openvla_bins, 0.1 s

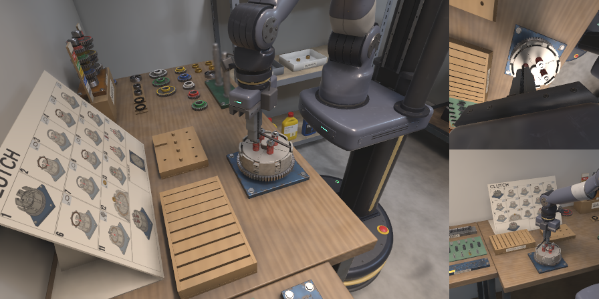R 66 -36 591, 8 78 62, 59 -54 60, 4. Base. Camera 1344, -8 -78 -63

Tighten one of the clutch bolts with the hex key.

128 128 129 130 147 143 1 128 128 128
